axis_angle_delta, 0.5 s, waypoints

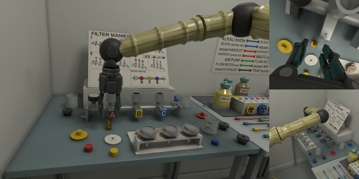R 770 32 79, 1 0 -100, -35 -94 0, 44. Camera 215 298 362, 79 -54 -29, -54 -84 8

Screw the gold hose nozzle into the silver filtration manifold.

position: 0.1 0.0 -5.3; rotation: -0.14 -0.19 -0.97 0.2
